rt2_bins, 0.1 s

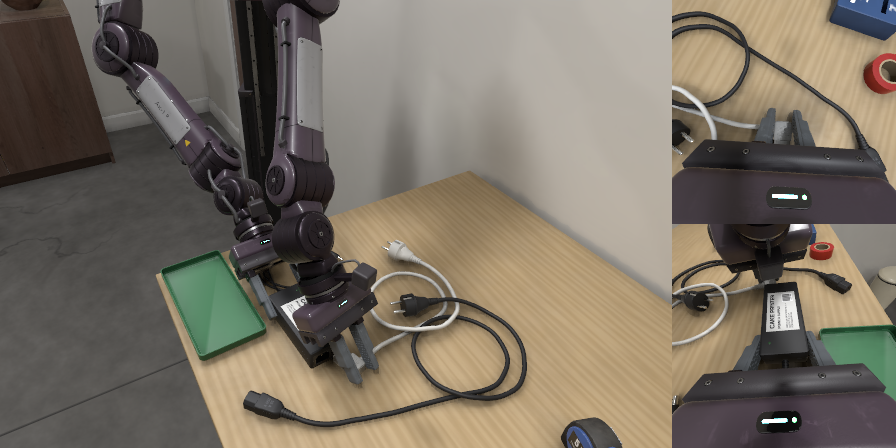R 568 160 20, 67 53 -52, 62 -78 0, 60. L 681 284 22, 37 44 -82, 76 -64 0, 24. Camera 1105 282 606, -79 -7 -61, -10 100 1

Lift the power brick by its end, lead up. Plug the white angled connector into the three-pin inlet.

0 128 128 128 128 128 128 140 128 128 128 128 128 128 255
